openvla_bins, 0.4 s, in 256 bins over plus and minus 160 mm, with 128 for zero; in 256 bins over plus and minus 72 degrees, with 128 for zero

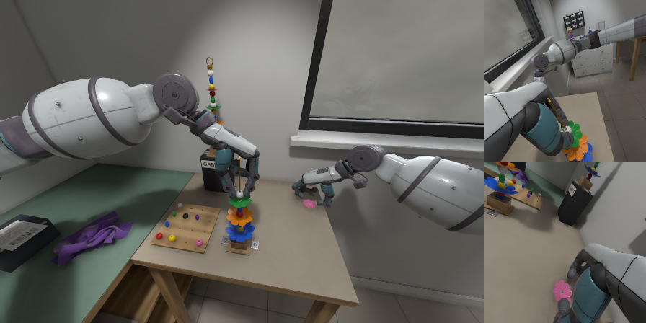R 268 157 639, 0 87 50, -82 -28 49, 28, tips 24 25 133, 24 92 135, 9 54 93. L -6 71 403, 4 96 28, -98 10 -18, 3, tips 22 -40 153, 24 -73 155, 9 -55 79. Base. Head 10 30. Camera 1272, 0 -87 -50

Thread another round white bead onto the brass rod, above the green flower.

128 128 128 128 128 128 60 128 128 128 128 128 128 128 128 128 128 129 129 128 128 128 12 128 135 130 127 120 130 128 129 128 128 128 128 128 128
